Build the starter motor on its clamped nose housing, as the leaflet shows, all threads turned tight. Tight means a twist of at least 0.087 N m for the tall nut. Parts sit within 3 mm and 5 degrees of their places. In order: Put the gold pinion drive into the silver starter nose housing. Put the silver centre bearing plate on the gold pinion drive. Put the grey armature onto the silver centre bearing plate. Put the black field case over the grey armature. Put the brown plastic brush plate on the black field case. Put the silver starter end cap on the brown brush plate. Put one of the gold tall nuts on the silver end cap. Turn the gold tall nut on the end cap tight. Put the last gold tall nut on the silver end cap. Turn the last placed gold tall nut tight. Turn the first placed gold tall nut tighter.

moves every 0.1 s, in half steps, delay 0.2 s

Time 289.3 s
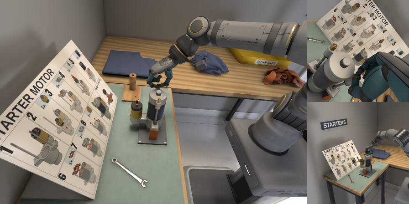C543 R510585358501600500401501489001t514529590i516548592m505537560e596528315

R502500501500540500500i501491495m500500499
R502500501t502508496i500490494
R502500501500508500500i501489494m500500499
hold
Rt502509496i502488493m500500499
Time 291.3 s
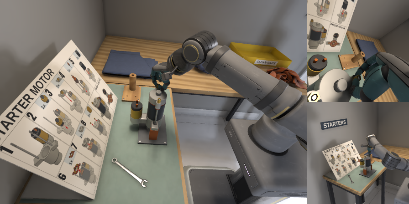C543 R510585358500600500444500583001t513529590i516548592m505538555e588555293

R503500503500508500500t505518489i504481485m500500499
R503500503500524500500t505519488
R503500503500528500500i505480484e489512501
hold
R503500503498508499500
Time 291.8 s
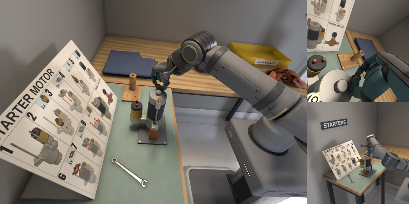C543 R510585358500600500451500587001t514529590i516548592m505538554e587557292

hold
hold
hold
R503498503t502511495i502488493
Rt499500500i500499500
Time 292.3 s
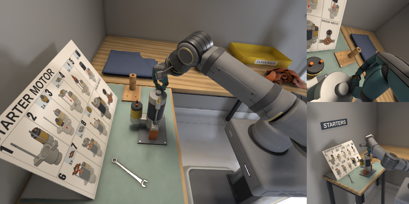C543 R510585358500600500456500590001t514529590i515548592m505538553e587557293

Rt500499500i500501500
Rt500498500i499502500
Rt500498500i499503500
Rt500497500i499503500
Rt500494500i499506499m500499503
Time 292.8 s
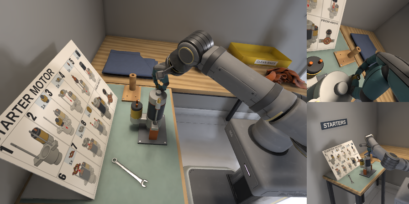C543 R510585358501600500456500590004t514527590i516550593m505538553e587557293

Rt500497500m500500505
Rt501499500m500500505
R499496502m500500505
R499482502500498500500m500499504
R499470502500492500500
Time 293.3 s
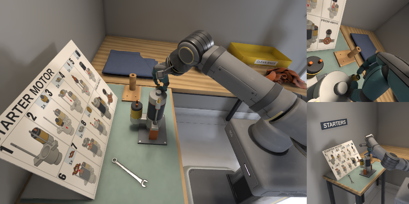C543 R510585358501600500456500590010t514524590i515555592m505537558e587557293

R500472503500480500500
R500486503500464500500
R499496502500450500500
R499500502500442500500
R499500502500438500500e530444523
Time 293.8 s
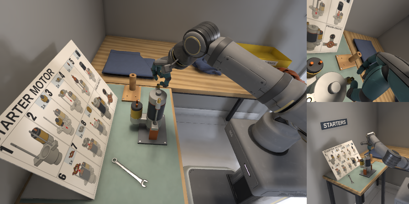C543 R510580358501600500439500579010t515524590i515556592m505536562e590550294

R499500502497438500500
R499500502499436502500
R499498502500436500500
R499498502500436500500e519442558
R499498502500438500500
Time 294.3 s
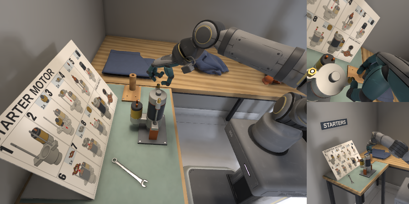C543 R510581358500600500409501540010t515524590i515556592m505536562e597536303

R499500502500440500500
R499500502500444500500
R499498502500454500500
R499498502499468502500
R499498502499482502500
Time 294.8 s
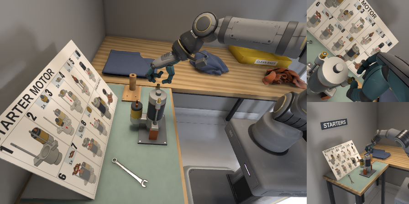C543 R510580358501600500400501499010t515524590i515556592m505536562e598527314

R499500502
hold
hold
hold
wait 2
R500510503501502498500
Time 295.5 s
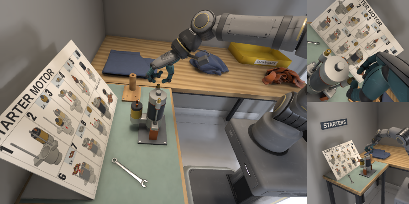C543 R510580358500600500401500488010t515524590i515556592m505536562e598525319

R500520503
R500526500
R500522500t500502500i500497500
R500514500t500505500i500495500
R499506502t500504500i501495500
Ri501495500
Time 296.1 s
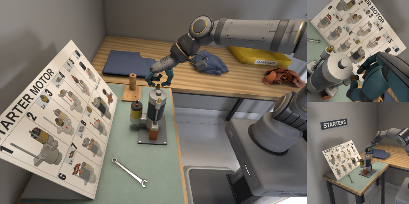C543 R510584358501600500401501489009t515524590i515555592m505536562e598525319

Ri501495500
Rt500501500i500495500
Rt500502500i500499500
Rt501502498i501496497
Rt501511494i502489493m500501498
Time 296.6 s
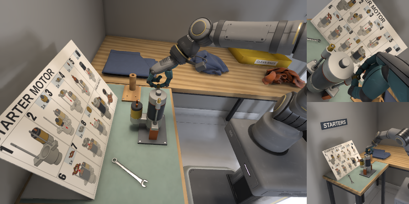C543 R510585358501600500401501489001t515528591i515548592m505536562e598526319

Rt502517489i504482487m500500497
R500500500500504500500t503519488i503481486
R500498500500518500500t503520488i502480485m500500497
R500498503500534500500e501516462
R500500503500544500500t504520487m500500497
R502500504500548500500
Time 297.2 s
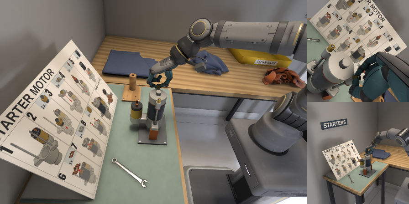C543 R510585358501600500400501493000t514529590i516548592m505536558e598526318

R502500504500550500500
R502500504500548500500m500500498
R502500504500534500500
hold
Rm500501499
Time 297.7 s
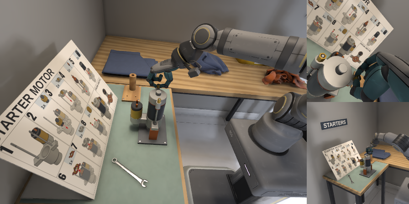C543 R510585358500600500405500532000t511530590i516548592m505536555e597534305

hold
hold
Rt505511494i502488493
R502498507t501500500i500499500m500499500
R502498507t500499500i500501500
Rt500498500i500502500
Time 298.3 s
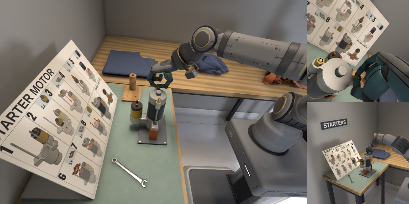C543 R509585358500600500406500535001t511529591i515548593m505537553e597534304

Rt499498500i500503500
Rt500497500i500503500
Rt502495500i500506499m500500504
Ri499505499m500500505
Rt503498500m500501506
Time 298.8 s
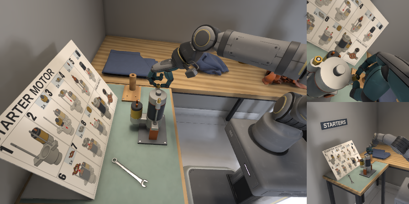C543 R510585359500600500407500536006t511525591i515552593m505536554e597534304

R500496500m500500505
R498484499500496500500
R500470494500492500500m500500502
R499474486500476500500e510486513
R501486474500460500500
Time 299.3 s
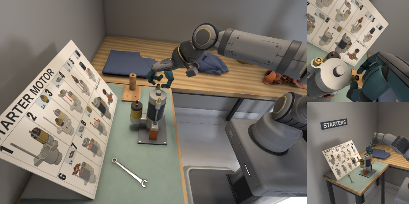C543 R510583358500600500406500534010t514523591i515556592m505536561e597534304

R499496465498446499500
R501498459498438499500
R500498457498432499500
R500500460500432500500
R500500463499432502500
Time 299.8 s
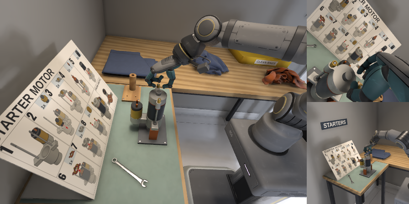C543 R510581350501600500400501493010t514523591i515556592m505537562e601526314

R500500466499432502500
R499498467497434500500
R499498470498438499500
R500500476498450499500
R500500482500464500500
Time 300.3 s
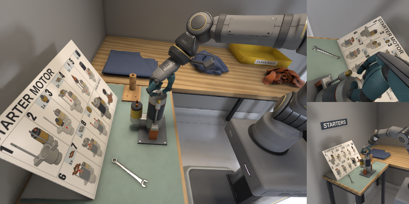C543 R510580342501600500418501443010t514523591i515556592m505537562e598524323

hold
R500500497500492500500
hold
hold
hold
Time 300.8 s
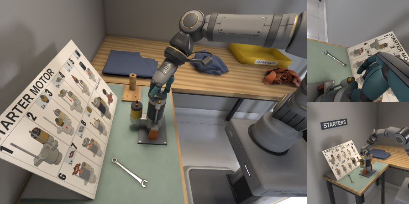C543 R510581339501600501429501430010t514523591i515556592m505537562e595525324

R500510500
R500520500499502502500
R500524500
R499522502t500503500i500497500
Rt501505500i501495500
R499506502i501495500
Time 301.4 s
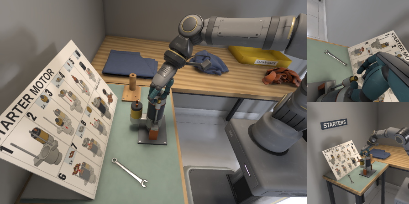C543 R510584339500600500428500431010t514523591i514556592m505537562e595525324

Ri501495500
Ri500495500
Rt500501500i500499500
Rt500502498i501495497
Rt501509494i502488492m500500498
Rt502516490i504482487m500500497
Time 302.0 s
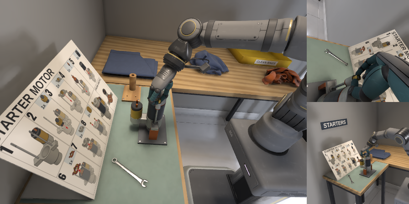C543 R510585339500600500428500431003t515528591i515550593m505537562e595526324

Rt502518489i503481485
Rt503519489i504479485m500500497
Ri504479485
Rt504519488m500500497
hold
